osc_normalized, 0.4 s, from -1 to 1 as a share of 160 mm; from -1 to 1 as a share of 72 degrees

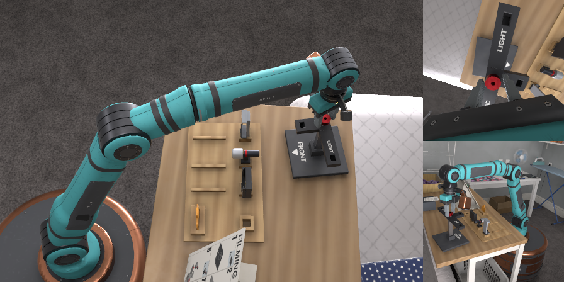R 879 131 195, 1 -1 -100, -91 -42 0, 40. Camera 502 -669 1482, 4 51 -86, 99 -11 -2

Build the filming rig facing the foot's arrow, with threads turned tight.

[-0.003, -0.002, -0.001, 0.001, 0.005, -0.002, 1.00]
